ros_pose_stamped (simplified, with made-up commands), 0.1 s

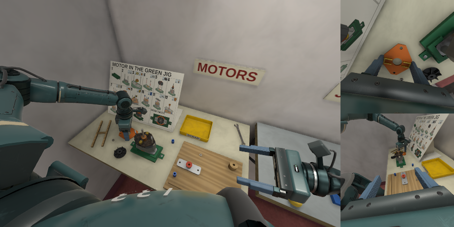R 340 -85 199, 1 95 -31, 100 -1 0, 92. L 397 402 16, -7 9 -99, -87 -49 1, 71. Base. Head 24 44. Camera 105 34 554, 66 29 -69, 41 -91 0
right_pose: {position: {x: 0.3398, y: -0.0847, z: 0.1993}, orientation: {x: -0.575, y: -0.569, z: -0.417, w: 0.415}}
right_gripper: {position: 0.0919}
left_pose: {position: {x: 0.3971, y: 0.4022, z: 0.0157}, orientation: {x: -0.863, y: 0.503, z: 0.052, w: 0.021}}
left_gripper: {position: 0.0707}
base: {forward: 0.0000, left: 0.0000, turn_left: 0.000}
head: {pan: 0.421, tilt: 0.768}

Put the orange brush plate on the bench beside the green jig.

right_pose: {position: {x: 0.3398, y: -0.0847, z: 0.1994}, orientation: {x: -0.575, y: -0.569, z: -0.417, w: 0.415}}
left_pose: {position: {x: 0.3970, y: 0.4022, z: 0.0087}, orientation: {x: -0.863, y: 0.503, z: 0.050, w: 0.022}}
left_gripper: {position: 0.0607}
base: {forward: 0.0001, left: 0.0000, turn_left: 0.000}
head: {pan: 0.420, tilt: 0.766}
